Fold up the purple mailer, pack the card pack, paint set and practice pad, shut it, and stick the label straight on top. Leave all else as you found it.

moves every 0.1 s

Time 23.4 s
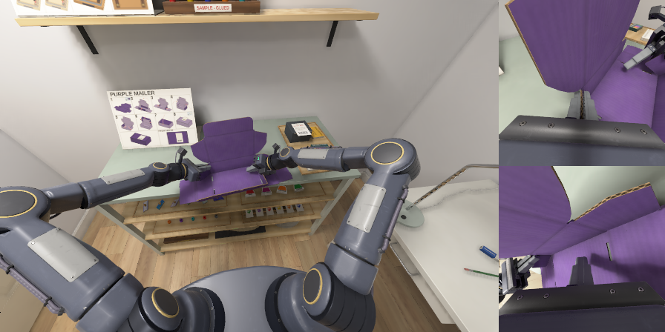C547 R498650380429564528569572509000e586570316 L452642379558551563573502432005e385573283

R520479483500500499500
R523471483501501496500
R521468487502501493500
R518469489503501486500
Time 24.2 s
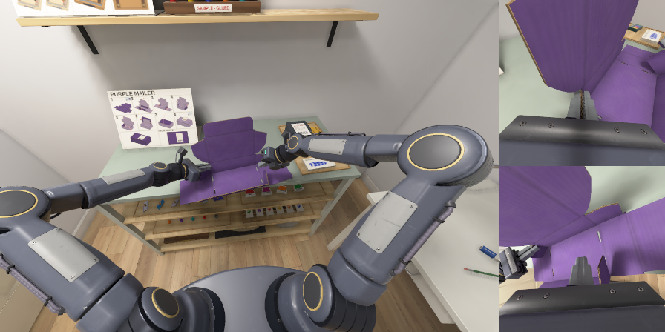C547 R511632371447577534584553511000e579546295 L452642379558551563573502432005e385573283

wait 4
R501499499
hold
hold
hold
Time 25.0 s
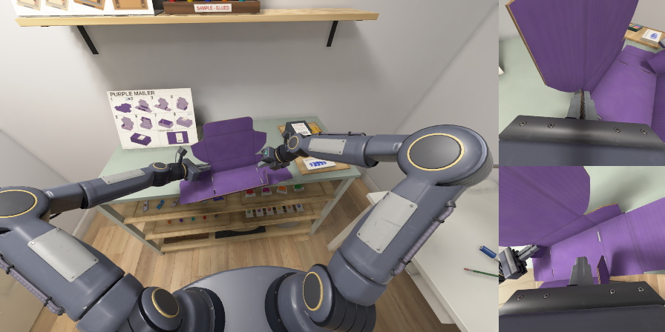C547 R511632371446577534584553511000e579546295 L452642379558551563573502432005e385573283

R515502511499496503500
R530504522498492507500
R540506530497491509500
R537507529497492509500 L500509498
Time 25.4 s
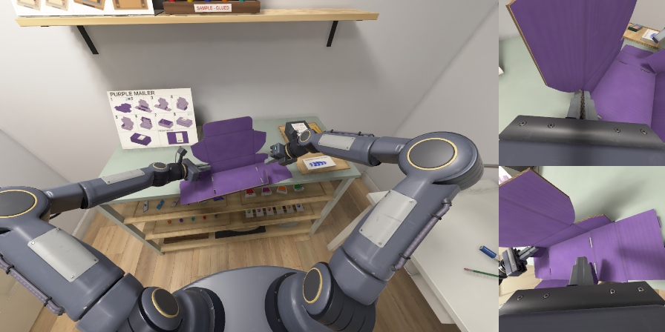C547 R521633379438574527579560517000e588554300 L452642379558551563573502432005e384573283

R530512531497494509500
R523518533498496508500
R515521537498498507500
R507518539498499506500
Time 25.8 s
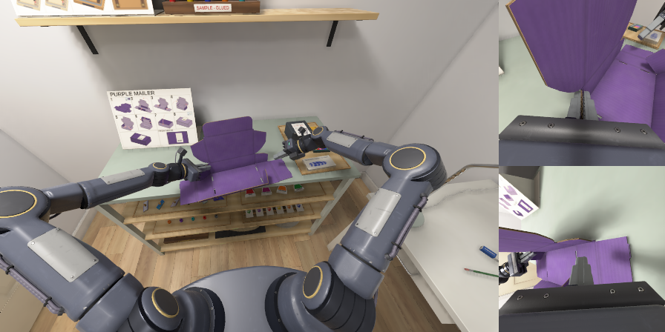C547 R531640392428567520570569519000e593570311 L452642379558551563573502432005e384573283

R498513543
R487508541499500502500
R473505519
R465505492e494498503
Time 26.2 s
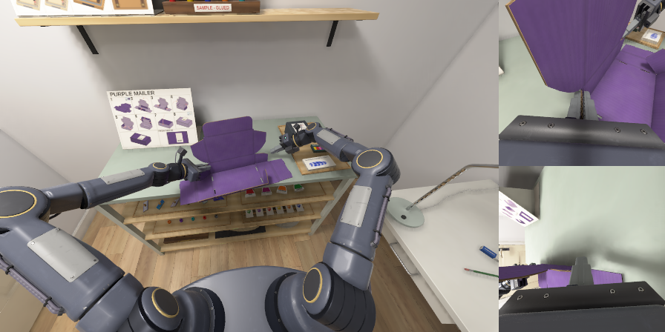C547 R526645407426564517567572518000e586583323 L452642379558551563573502432005e385573282

R475503469 L500509498498499501500
R493503457
R495505453
R484507456
